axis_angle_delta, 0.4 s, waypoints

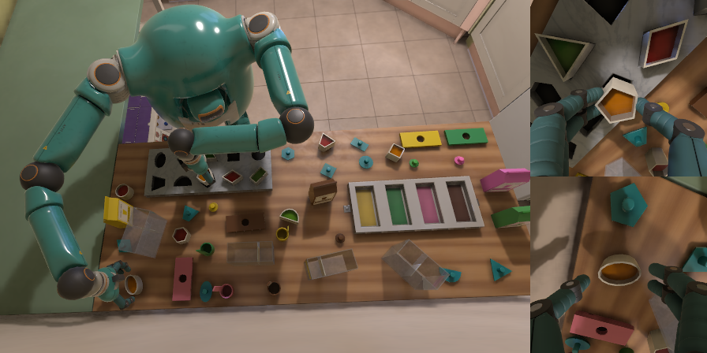R 591 -382 914, 1 0 -100, -99 -12 -1, 72, tips 0 -45 145, 12 45 147, -12 44 146. L 322 -72 929, 0 1 -100, 93 37 0, 38, tips 0 28 145, 12 -26 146, -12 -28 147. Base. Camera 740 67 1841, -36 5 -93, 29 95 -6

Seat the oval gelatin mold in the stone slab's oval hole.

right position: 0.1 0.0 -2.0; gripper: 6.0; thumb: 0.0 0.5 0.0; index: 0.0 -0.8 0.0; middle: 0.0 -0.8 0.0
left position: 0.0 0.1 -1.7; rotation: -0.65 0.23 0.73 0.7; gripper: 2.3; thumb: 0.0 -1.1 -0.3; index: 0.0 0.9 -0.2; middle: 0.0 0.9 -0.2
